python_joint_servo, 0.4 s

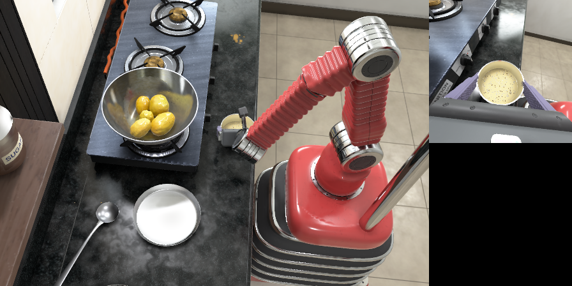R joints -13 9 144 -61 53 -34, 354 -115 41, 9 -69 -71, -99 -12 0, 112. Camera 434 759 1242, -1 -56 -83, -99 -8 6
arm.servo_j([-0.235, 0.157, 2.516, -1.057, 0.925, -0.590])
arm.gripper.move(0.112)

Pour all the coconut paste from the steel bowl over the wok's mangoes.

arm.servo_j([-0.239, 0.063, 2.497, -0.996, 0.990, -0.711])
arm.gripper.move(0.098)
